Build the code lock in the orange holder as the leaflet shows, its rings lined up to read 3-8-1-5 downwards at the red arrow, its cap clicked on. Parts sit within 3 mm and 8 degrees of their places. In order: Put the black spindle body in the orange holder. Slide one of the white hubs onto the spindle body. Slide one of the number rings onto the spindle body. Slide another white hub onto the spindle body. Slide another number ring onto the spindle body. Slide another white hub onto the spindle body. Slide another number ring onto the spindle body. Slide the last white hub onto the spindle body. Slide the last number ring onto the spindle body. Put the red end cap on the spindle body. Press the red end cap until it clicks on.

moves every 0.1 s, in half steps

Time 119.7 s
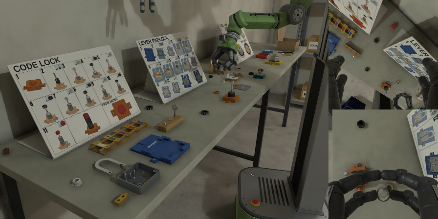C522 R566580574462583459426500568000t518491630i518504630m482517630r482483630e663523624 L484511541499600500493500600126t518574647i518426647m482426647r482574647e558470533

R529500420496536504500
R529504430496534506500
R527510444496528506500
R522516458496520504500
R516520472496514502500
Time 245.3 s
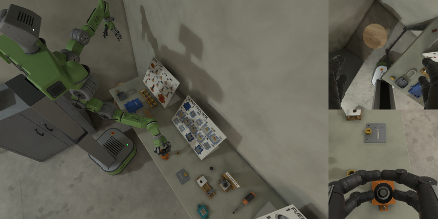C557 R500779335534579449417500444000t518491630i518504630m482522631r482478630e405711383 L381702576500600501595500469126t518574647i518426647m482426647r482574647e345660510

hold
hold
hold
hold
R498500501500498500500
R498502501
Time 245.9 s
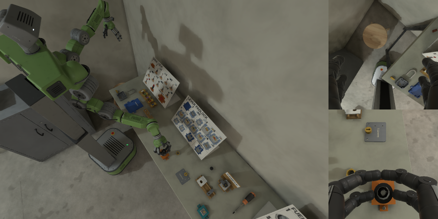C557 R500779335534579450417500444000t518491630i518504630m482522631r482478630e405711383 L381702576500600501595500469126t518574647i518426647m482426647r482574647e345660510

R499502498
R499502498
Rt500502499
R498502501
hold
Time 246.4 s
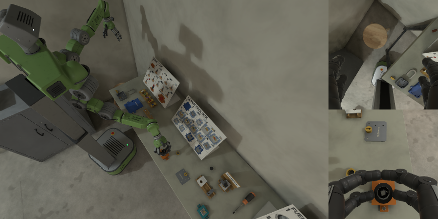C557 R500780335534579450417500444000t518491630i518504630m482522631r482478630e405712383 L381702576500600501595500469126t518574647i518426647m482426647r482574647e345660510

R497500499
R497504499
R497508499
R497508499
R497508499
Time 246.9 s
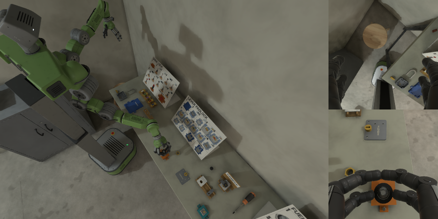C557 R500782335534579450417500444000t518491630i518504630m482522631r482478630e405712383 L381702576500600501595500469126t518574647i518426647m482426647r482574647e345660510

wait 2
Rm500498499
hold
R499500498
Rt500500499i500500499
Rt500493501i500509501m500501500r500499500
Rt500484501i500520501m500505500r500495500
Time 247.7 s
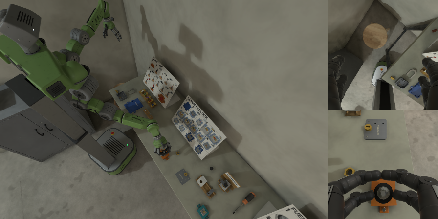C557 R500783335534579450417500444001t518489630i518506630m482522630r482478630e406712383 L381702576500600501595500469126t518574647i518426647m482426647r482574647e345660510

Rt500482501i500523500m500506500r500494500
Rm500505500r500495500
R497498499
Ri500503500
hold
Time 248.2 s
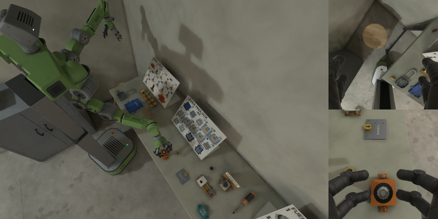C557 R500783335534579450417500444041t518471631i518528630m482528631r482472630e406712383 L381702576500600501595500469126t518574647i518426647m482426647r482574647e345660510

hold
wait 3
R497490499t500507500i500495500m500495500r500505500
R497478499t500512500i500490500m500489500r500511500
R500464500500498500500t500511499i500489500m500488500r500512500
R502460504500496500500t500500499i500498499m500498499r500502499
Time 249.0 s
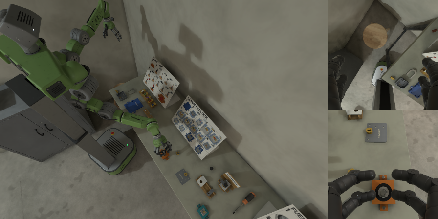C557 R500777335535579450418500443021t518482631i518519630m482518631r482481631e405711384 L381702576500600501595500469126t518574647i518426647m482426647r482574647e345660510

R508464514501490502500t500495500i500499500m500499500r500501500
R515474531503482503500t500499500i500497500m500498500r500502500
R530482552503472503500t500503500
R539490568503466503500t500506500m500497500r500503500
R543498578504464505500t500503499i500497499m500497499r500503499
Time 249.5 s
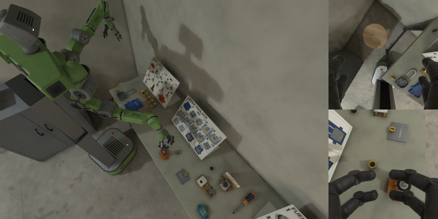C557 R506772346542581459430499428019t518482630i518517630m482517630r482483630e405709384 L381702576500600501595500469126t518574647i518426647m482426647r482574647e345660510

R543502579506462504500t500501500i500499500m500499500r500501500
R542504580506460504500i500498499m500498499r500502499
R537504580504460505500t500503499i500494498m500494498r500506498
R532502582504462505500t500501501i500501501m500501501r500499501
R524502585504462505500m500502501r500498501
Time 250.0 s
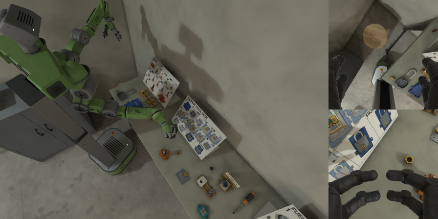C557 R518774371549585479463499407013t518484630i518513630m482514630r482486630e410709386 L381702576500600501595500469126t518574647i518426647m482426647r482574647e345660510

R509500585503462503500t500499501
R495496582503464503500
R481494581502464506500
R472496580502462506500
R469498582502460506500
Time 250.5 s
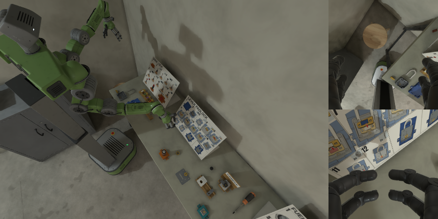C557 R515773395549587498496499400016t518484631i518516631m482516630r482484630e408708388 L381702576500600501595500469126t518574647i518426647m482426647r482574647e345660510

R466498581502460506500
R466498581500462506500
R466498581500462506500
R469498582500462506500
R468498580500462506500
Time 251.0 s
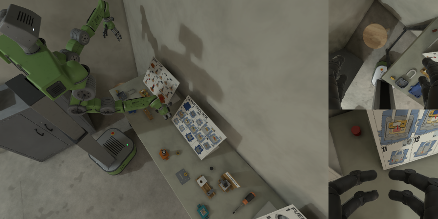C557 R506773417543589514531499405016t518484631i518516631m482516630r482484630e405707390 L381702576500600501595500469126t518574647i518426647m482426647r482574647e345660510

R468498574500464504500
R471498566500466504500
R478498548500476504500
R486498529501486502500
R492500512501492502500
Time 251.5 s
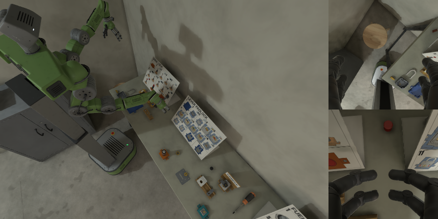C557 R500773431536591521552499414016t518484631i518516631m482516630r482484630e405706392 L381702577500600501595500469126t518574647i518426647m482426647r482574647e345660510

hold
hold
hold
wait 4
R498504496 L497502497
R498518496e503518501 L497516497e502518504
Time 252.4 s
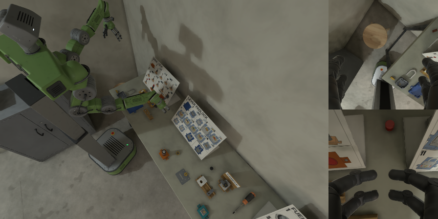C557 R500774431535591522552500415016t518484631i518516631m482516630r482484630e405707392 L380702576500600501595500469126t518574647i518426647m482426647r482574647e345660510

R499534498e503536501 L498534496e502534504
R499544498e503546501 L499546498e503546503
R500544500e503546501 L499544498e501546502
R499540498e501544502 L497540499e501542502
R497524499e500532500 L497524497e501528502
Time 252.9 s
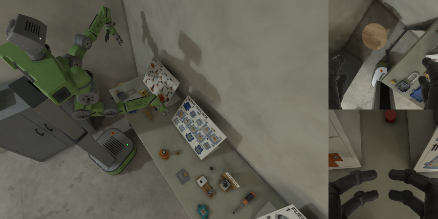C557 R500785431535591522552500415016t518484631i518516631m482516630r482484630e406718392 L381714577500600501595500469126t518574647i518426647m482426647r482574647e345672510

L497508497
hold
hold
hold
hold
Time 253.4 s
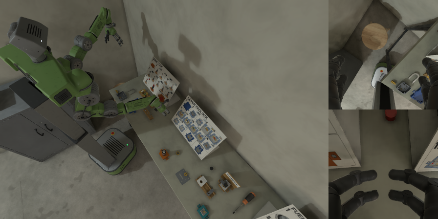C557 R500786431535591522552500415016t518484631i518516631m482516630r482484630e405719392 L380715576500600501595500469126t518574647i518426647m482426647r482574647e345673510

R507502501501500497500
R516506507503500492500
R528510515508500488500
R539514521511500485500
R549516525510500483500 L498498496
